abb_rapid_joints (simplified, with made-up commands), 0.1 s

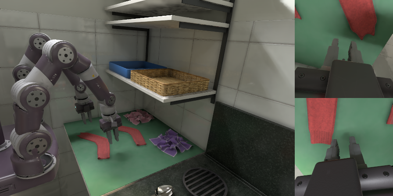R joints -13 7 19 118 -5 27 -74, 393 -122 921, 14 -1 -99, 99 1 14, 24. L joints -10 6 11 134 -4 22 -76, 344 145 917, 13 0 -99, -99 0 -13, 24. Torso joints 636. Base. Camera 75 -834 1415, 55 77 -33, 82 -56 6
T_ROB_R: MoveAbsJ [-12.8,7.3,19.3,118.2,-4.6,27.3,-73.8], v10, fine, tool0;
T_ROB_R: g_MoveTo 24.2;
T_ROB_L: MoveAbsJ [-10.1,5.8,11.2,133.9,-3.8,21.8,-76.5], v10, fine, tool0;
T_ROB_L: g_MoveTo 24.0;
Set_torso [636.3];
Set_base [0.0,0.0,0.0];

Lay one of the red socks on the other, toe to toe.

T_ROB_R: MoveAbsJ [-12.8,7.2,19.3,118.3,-4.7,27.3,-73.7], v60, fine, tool0;
T_ROB_L: MoveAbsJ [-10.2,5.7,11.3,134.0,-3.8,21.7,-76.4], v60, fine, tool0;
Set_base [2.1,5.3,-1.8];
